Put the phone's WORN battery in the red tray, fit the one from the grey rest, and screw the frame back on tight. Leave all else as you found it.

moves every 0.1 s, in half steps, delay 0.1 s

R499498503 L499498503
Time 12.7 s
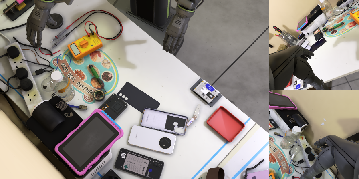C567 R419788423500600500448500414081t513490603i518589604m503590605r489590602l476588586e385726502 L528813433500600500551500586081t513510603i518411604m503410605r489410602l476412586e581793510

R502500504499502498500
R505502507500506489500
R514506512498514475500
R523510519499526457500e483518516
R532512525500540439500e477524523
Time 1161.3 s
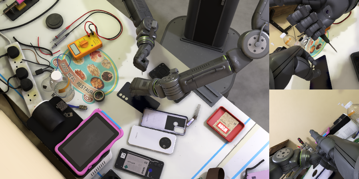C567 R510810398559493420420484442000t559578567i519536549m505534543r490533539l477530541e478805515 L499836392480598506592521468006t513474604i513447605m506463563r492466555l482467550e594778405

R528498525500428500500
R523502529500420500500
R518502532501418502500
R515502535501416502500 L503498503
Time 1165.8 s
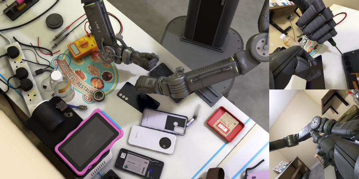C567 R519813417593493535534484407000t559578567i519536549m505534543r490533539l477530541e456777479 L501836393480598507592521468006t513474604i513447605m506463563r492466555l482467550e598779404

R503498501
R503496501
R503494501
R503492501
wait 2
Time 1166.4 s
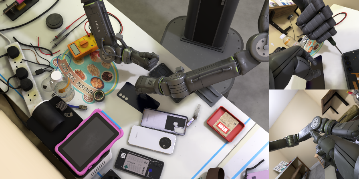C567 R519813417593493535533484407000t559578567i519536549m505534543r490533539l477530541e455777480 L501836393480598507592521468006t513474604i513447605m506463563r492466555l482467550e598779404

hold
R503500501
R503504501
R503506501
R503508501
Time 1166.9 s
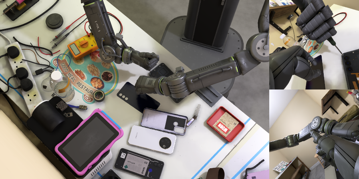C567 R519813417593493535533484407000t559578567i519536549m505534543r490533539l477530541e456777479 L501836393480598507592521468006t513474604i513447605m506463563r492466555l482467550e598779404

hold
hold
hold
hold
hold
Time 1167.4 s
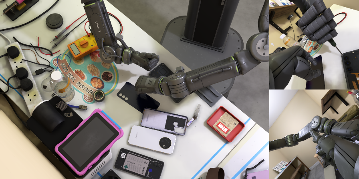C567 R519814417594494535534484407000t559578567i519536549m505534543r490533539l477530541e456778479 L501836393480598507592521468006t513474604i513447605m506463563r492466555l482467550e598779404

hold
R501502502
R500504500
R501506497502508499500
R502506495502518499500
R503504492502530499500
R504504490501540497500
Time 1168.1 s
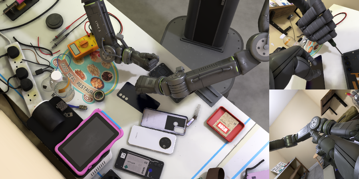C567 R520814416595494529528484405000t559578567i519536549m505534543r490533539l477530541e455778482 L501836393480598507592521468006t513474604i513447605m506463563r492466555l482467550e598779404

R505504487501544497500
R505504487501546497500
R505504485501548497500
R503504486501548497500
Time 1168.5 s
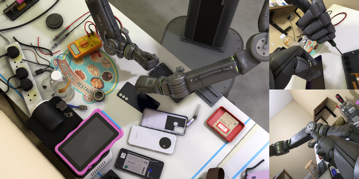C567 R521814413600494504503484401000t559578567i519536549m505534543r490533539l477530541e454780490 L501836393480598507592521468006t513474604i513447605m506463563r492466555l482467550e598779404

R502504484502548499500
R500504485502548499500e514532544
R500504485499548498500
R498504486499548498500
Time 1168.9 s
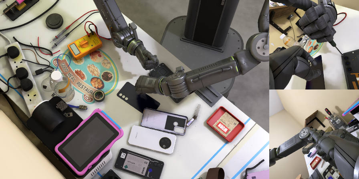C567 R521814409597494476476484404000t559578567i519536549m505534544r490533539l477530541e456785498 L501836393480598507592521468006t513474604i513447605m506463563r492466555l482467550e598779404

R498504486499550498500
R496504486499550498500
R494504485499554498500
R493504483499556498500
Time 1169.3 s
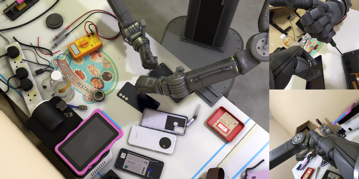C567 R520814405586494450450483415000t559578567i519536549m505534543r490533539l477530541e465795508 L501836393480598507592521468006t513474604i513447605m506463563r492466555l482467550e598779404

R491504484501560497500
R489504485499564498500
R486504486499566498500e641572541
R484504487499566498500
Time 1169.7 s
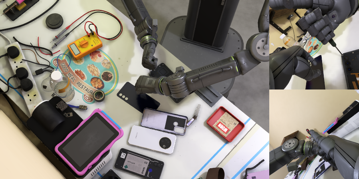C567 R517814401564494423424483438000t559578567i519536549m505534543r490533539l477530541e485809517 L501836393480598507592521468006t513474604i513447605m506463563r492466555l482467550e598779404

R482504488499566498500
R481504491501566497500
R482504493501566497500e614530478
R480504493499566498500e586522462
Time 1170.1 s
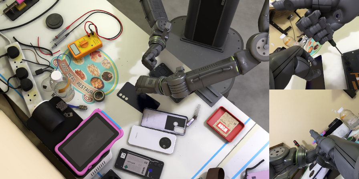C567 R513814399531494405406484471000t559578567i519536549m505534543r490533539l477530541e507816518 L501836393480598507592521468006t513474604i513447605m506463563r492466555l482467550e597779404

R481504495499566498500e560516447
R480504498499566498500e545512438
R480504500499562498500e548508439
R483504501497556499500
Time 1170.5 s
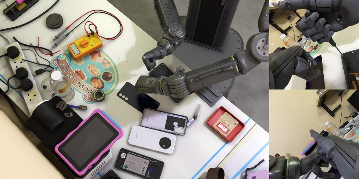C567 R508814397493494400402484508000t559578567i519536549m505534543r490533539l477530541e517818508 L501836393480598507592521468006t513474604i513447605m506463563r492466555l482467550e598779404

R486504504497548499500
R489502505497538499500
R493498503497524499500
R496494502
